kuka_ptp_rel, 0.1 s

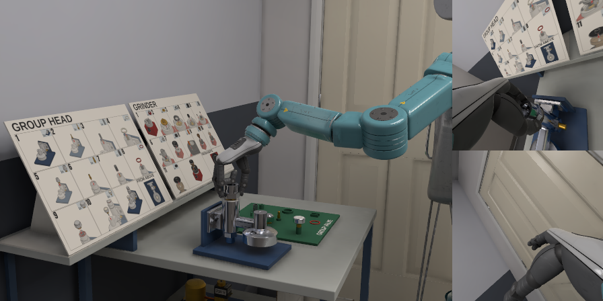R joints -45 15 57 144 59 -8 67, 311 -463 362, 94 33 -1, 32 -89 32, 96, tips 15 -12 123, 21 106 124, 4 106 125. L joints 17 67 -7 94 34 -81 67, 452 598 152, 0 0 -100, -50 -87 0, 21, tips 16 -22 125, 15 -71 125, 7 -44 72. Torso joints 340. Base. Camera -304 1555 485, 62 -76 -19, -78 -63 1

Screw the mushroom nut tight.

R: PTP_REL {A1 -0.08, A2 0.03, A3 0.01, A4 -0.03, A5 0.05, A6 0.09, A7 0.01}
L: PTP_REL {A1 -6.38, A2 2.82, A3 4.00, A4 -0.71, A5 6.81, A6 7.72, A7 -9.61}
L: GRIP(5.7)
L: SET_thumb({thumb_x -0.6, thumb_y -2.1, thumb_z -0.1})
L: SET_middle({middle_x 0.0, middle_y -0.1, middle_z -1.7})
